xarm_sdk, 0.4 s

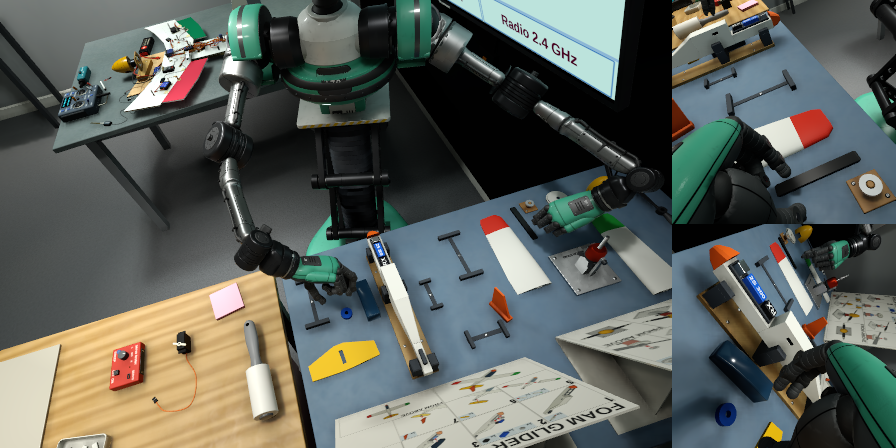R 615 1 102, 30 20 -93, -37 92 8, 44, tips 15 17 124, 24 76 126, 6 77 125, -10 40 66, -22 39 60. L 395 511 50, -31 -12 -94, -32 95 -1, 15, tips 15 -25 125, 15 -68 126, 7 -44 74, -10 -40 66, -22 -39 59. Base. Camera 984 132 861, -59 -14 -79, -5 99 -14
right.set_servo_cartesian([614.7, 1.3, 102.3, 174.9, 20.6, -159.8])
right.set_gripper_position(394)
right.move_thumb(15.1, 16.9, 124.3)
right.move_index(23.7, 76.0, 125.6)
right.move_middle(6.0, 76.7, 125.3)
right.move_ring(-9.9, 40.2, 65.8)
right.move_little(-21.6, 38.7, 59.5)
left.set_servo_cartesian([395.4, 511.1, 49.7, -179.1, -19.6, -161.8])
left.set_gripper_position(136)
left.move_thumb(15.1, -25.5, 124.6)
left.move_index(15.4, -67.7, 125.8)
left.move_middle(6.7, -44.0, 73.8)
left.move_ring(-9.9, -40.5, 65.8)
left.move_little(-21.6, -39.0, 59.4)
base.move(0.0, 0.0, 0.0)

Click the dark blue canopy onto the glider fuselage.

right.set_servo_cartesian([585.4, -1.9, 53.5, 175.1, 20.9, -159.4])
right.set_gripper_position(397)
right.move_thumb(15.2, 16.8, 124.3)
right.move_index(23.8, 76.2, 125.6)
right.move_middle(6.0, 76.9, 125.4)
right.move_ring(-10.0, 40.6, 66.1)
right.move_little(-21.4, 38.7, 59.5)
left.set_servo_cartesian([395.4, 510.9, 49.9, -179.1, -19.6, -161.8])
left.set_gripper_position(137)
left.move_thumb(15.3, -24.9, 124.7)
left.move_index(15.3, -68.4, 125.7)
left.move_middle(6.6, -44.1, 74.0)
left.move_ring(-10.0, -40.3, 65.4)
left.move_little(-21.1, -39.0, 59.2)
base.move(0.1, 0.1, 0.0)
